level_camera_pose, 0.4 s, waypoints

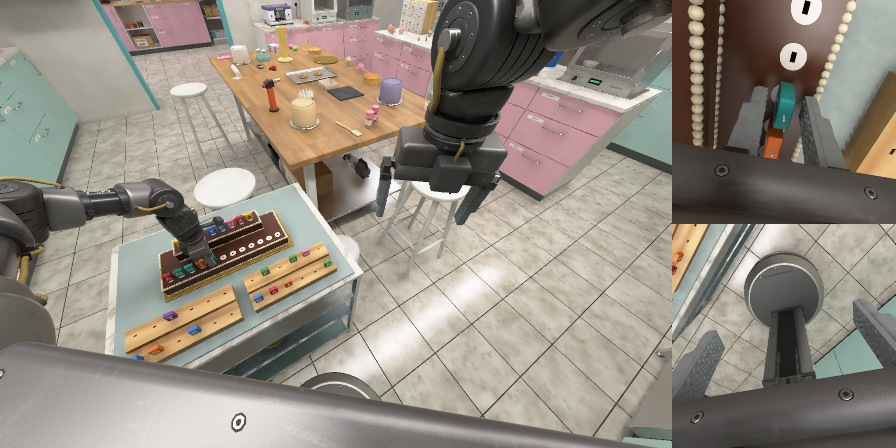R 130 251 235, 0 100 0, 99 0 -13, 110. L -432 668 404, 0 100 0, 51 0 -86, 29. Camera 749, 0 77 64, 100 0 0
R532563309500600500599500487110 L392667351500600500551500414029

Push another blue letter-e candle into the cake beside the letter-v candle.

L392662351499600500551500414029
